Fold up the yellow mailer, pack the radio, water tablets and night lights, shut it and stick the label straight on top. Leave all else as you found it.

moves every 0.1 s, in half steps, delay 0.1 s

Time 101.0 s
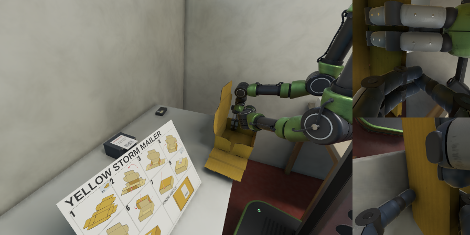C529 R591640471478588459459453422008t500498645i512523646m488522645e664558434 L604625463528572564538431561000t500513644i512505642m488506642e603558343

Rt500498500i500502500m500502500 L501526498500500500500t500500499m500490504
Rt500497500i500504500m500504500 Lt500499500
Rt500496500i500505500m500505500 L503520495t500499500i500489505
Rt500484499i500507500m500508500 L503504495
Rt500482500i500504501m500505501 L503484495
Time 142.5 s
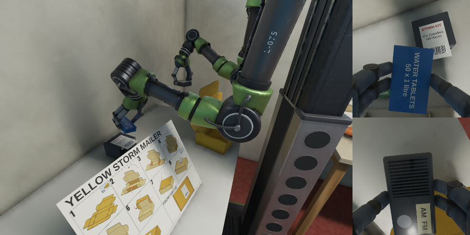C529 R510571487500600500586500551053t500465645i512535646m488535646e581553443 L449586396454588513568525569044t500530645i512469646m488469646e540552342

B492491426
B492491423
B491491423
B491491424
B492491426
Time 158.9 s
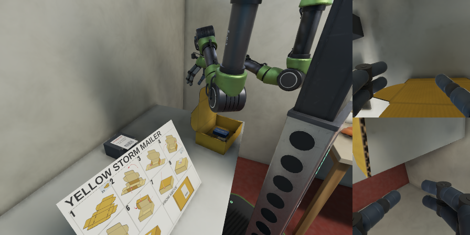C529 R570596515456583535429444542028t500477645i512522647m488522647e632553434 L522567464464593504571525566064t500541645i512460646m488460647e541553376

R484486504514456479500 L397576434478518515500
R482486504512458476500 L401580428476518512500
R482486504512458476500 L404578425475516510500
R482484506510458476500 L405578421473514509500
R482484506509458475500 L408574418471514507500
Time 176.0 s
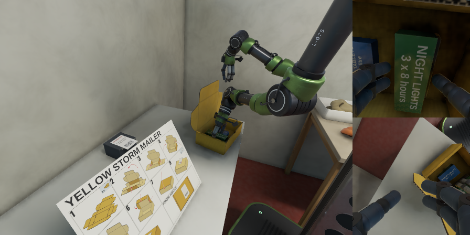C529 R576571502500600500524500403028t500477645i512522647m488522647e647548439 L556634441492599515440507420055t500537645i512465646m488465647e588551367

R474520485483468494500 L501434498t500488500i500512500m500512500
R470522483481466494500 L501410498t500498500i500502500m500502500
R470524481479464493500 L501394496t500493499i500506499m500506499
R470522481480464491500 L500390494500502500500t500487496i500510497m500511497
R471524480480464489500 L493400489501514498500t500499500i500502500m500502500
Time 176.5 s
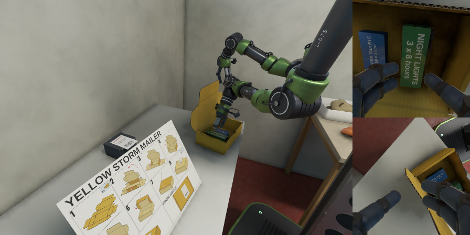C529 R571576499506599488544487411028t500477645i512522647m488522647e643546442 L556619441492598515440507420030t500524645i512477646m488477646e588551363

R472522482482466490500 L483412482499528496500t500495499i500505499m500505499
R479516487487476494500 L475424474500540494500t500505502i500497501m500496501
L472428471501544492500i500498501
L472430471501546492500
R501498496 L472430471498546493500t500502501
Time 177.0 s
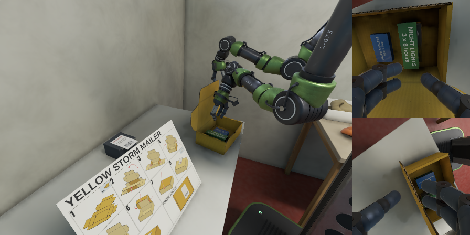C529 R566580496515597481558476422028t500477645i512522647m488522647e638543446 L552602437499599517424510435025t500522645i512479646m488479646e589552357

L472430471498546493500
L471430473498546493500
L471430473498546493500
L471430473498548493500
L467432474496548494500
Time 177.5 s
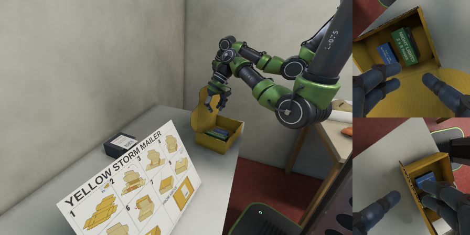C529 R566579496514597480558476422028t500477645i512522647m488522647e638543446 L547588432510598514408515463027t500523646i512479646m488478646e589553353

L464436477496546494500
L458442481496546494500
L450450487496546494500
L439468498496546494500
L432486508493546496500
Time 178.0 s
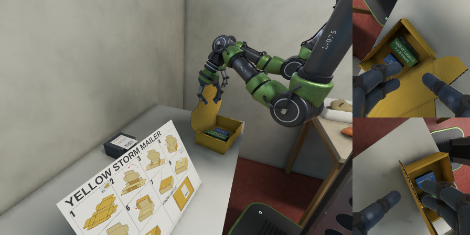C529 R566579496514597481558476422028t500477645i512522647m488522647e638543446 L538576428518598507402519494027t500523646i512479646m488478646e586552356

L429502516493546496500
L429512522493546496500
L432520525495546496500
L437522525495544496500
L456516519496532499500
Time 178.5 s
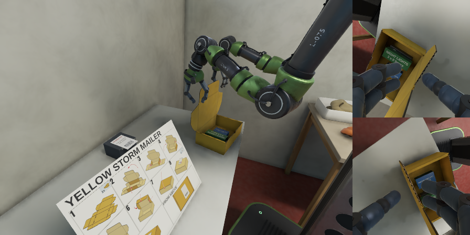C529 R566579496514597481558476422028t500477645i512522647m488522647e638543446 L524578432523597495406523525027t500523646i512479646m488478646e578550365

L476508509
hold
hold
hold
hold
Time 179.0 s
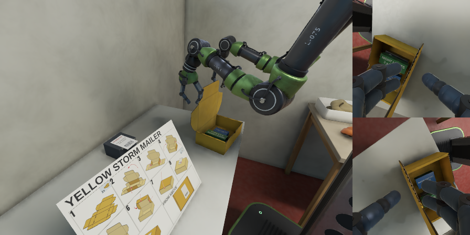C529 R566579496514597481558476422028t500477645i512522647m488522647e638543446 L519579434522597491409524535027t500523646i512479646m488478646e574549368

hold
hold
R498500499
hold
R501498498
hold
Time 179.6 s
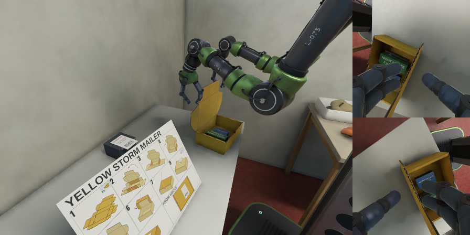C529 R566580496514597481558476422028t500477645i512522647m488522647e637543446 L519579434522597491409524534027t500523646i512479646m488478646e574549368

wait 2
R504514495 L505514498
R505530491 L508532494
R509552486 L513552492
R512564483 L518564491
R514564484 L517562493
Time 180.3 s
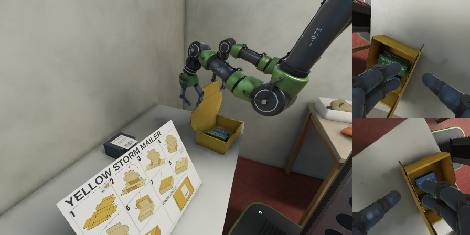C529 R567583495514597480558476422028t500477645i512522647m488522647e639544445 L520584433522597491409524534027t500523646i512479646m488478646e575549367

R511554487 L515552494
R507534492 L510534495
hold
hold
hold
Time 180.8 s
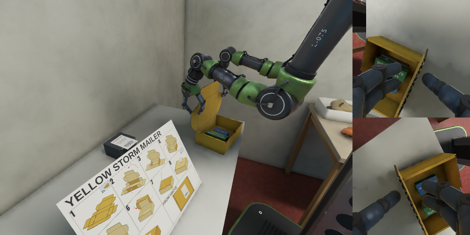C529 R568593493515597480558476422028t500477645i512522647m488522647e642546442 L523593432522597491409524534027t500523646i512479646m488478646e578550364

hold
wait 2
Rt500503500i500496500m500495500 Lt500496500i500504500m500503500
Rt500504500i500495500 Lt500495500m500504500
Rt500504500i500495500m500495500 Lt500495500i500505500
Rt500504500i500495500m500495500 Lt500495500i500505500m500504500
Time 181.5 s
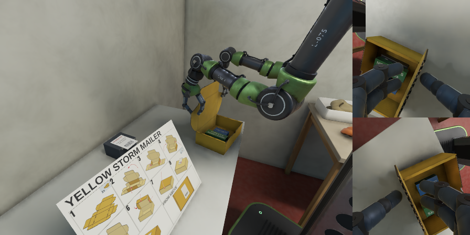C529 R568594493514597481558476422021t500480645i512518647m488518647e642546442 L523594432522597491409524534021t500519646i512482646m488481646e578550363

Rt500504500i500495500m500495500 Lt500495500i500505500m500504500
Rt500504500i500495500m500495500 Lt500495500i500505500m500504500
Rt500504500i500495500m500494500 Lt500495500i500505500m500504500
Rt500504500i500495500m500494500 Lt500495500i500505500m500504500
Rt500504500i500495500m500494500 Lt500494500i500505500m500504500
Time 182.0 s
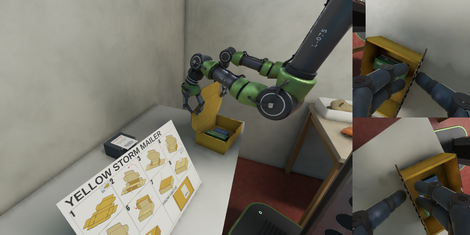C529 R568594493514597481558476422009t500486645i512512647m488511647e642546442 L522594432522597491409524534008t500513646i512488647m488486646e578550363

Rt500504500i500495500m500499499 Lt500500499i500505500m500504500
Rt500499500i500495500m500500499 Lt500501499i500505500m500504500
Rt500503499i500497499m500494498 Lt500496498i500501499m500501499
Rt500508496i500495497m500490496 Lt500490497i500503498m500504498
Rt500512494i500493495m500487495 Lt500486494i500506496m500507496
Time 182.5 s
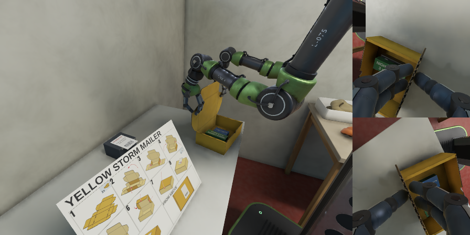C529 R568594493514597481558476422002t500488645i512505646m488509647e642546442 L523594432522597491409524534002t500511645i512494646m488489646e578550363

Rt500511495i500494497 Lt500487494i500507496m500510496
Lt500489495i500508496
hold
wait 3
R503498497500502500500 L503498499500498500500
R509498492502514501500 L508498494502486501500
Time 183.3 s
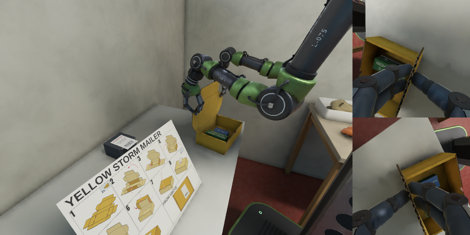C529 R568594493514597481558476422000t500490644i512504645m488508647e642546442 L522594432522597491409524535000t500508644i512494645m488490646e578550363

R515498488501530503500 L516498491502472501500
R518498483501540503500 L522498486503460503500
R519498481503546503500 L524498487503454503500
R518498479502548505500 L525498489503452503500
R516500478502548505500 L524500491503452503500
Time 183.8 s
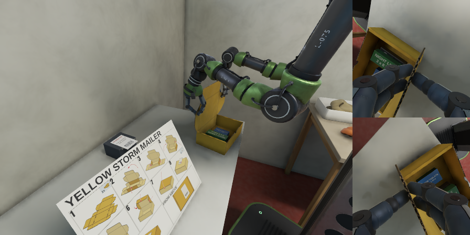C529 R571593491508597479540478411000t500490644i512503645m488508647e645547440 L525594430522598498404522514000t500508644i512495645m488489646e581551361

R512500477501548504500 L525500494506452502500
R510500478501548504500 L525500496506452502500
R508500477501548504500 L524500498506452502500
R506500477500548506500 L523500500506452502500
R504500476500548506500 L523498501506452502500
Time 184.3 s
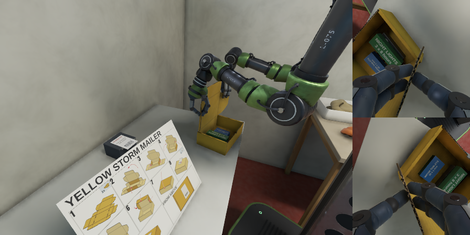C529 R573594487498598479509479403000t500489644i512503645m488507646e648549437 L529594429519598508404520482000t500508645i512495645m488490646e584552358

R503500478500548506500 L524500504506452502500
R503500478500548506500m500492497 L524500504506452502500
R502500475500548506500 L523500506506452500500
R500502475501548509500 L523500506508452501500
R500502475501546511500 L523502506509454503500
